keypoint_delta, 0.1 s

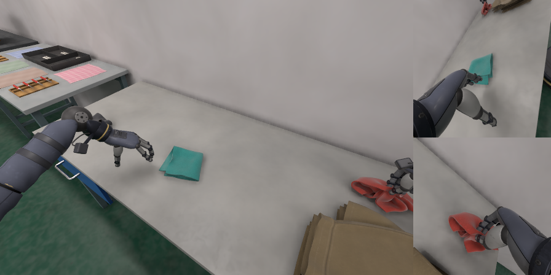R 600 508 319, 1 100 1, 48 -1 88, 5, tips 16 36 125, 22 56 126, 4 56 126, -12 49 122, -28 51 109. L -261 495 425, 0 100 0, -96 0 -26, 96, tips 15 11 124, 21 -102 126, 4 -105 125, -13 -105 121, -28 -102 104. Base. Head 0 42. Camera 1388, 0 67 74, 100 0 0

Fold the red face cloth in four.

R500496506501500500495501491t500516495i499491497m500494497r500500500l500500500 L500500500t500500500i500497499m500500500r500500500l500498500 B500500500
